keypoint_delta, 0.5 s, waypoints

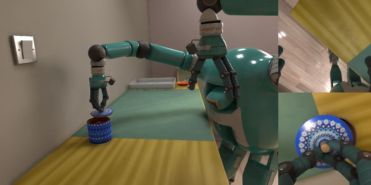R -185 253 876, -3 100 -7, -46 -7 -89, 1, tips 0 -10 145, 12 14 148, -12 2 144. L 192 132 578, 0 100 0, -47 0 88, 126, tips 0 75 145, 12 -74 147, -12 -74 147. Base. Camera 1268, -1 22 98, 100 6 0

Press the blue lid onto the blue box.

R492506488498499500502501508t500508497i500488495m500500500 L499500500 B500500500
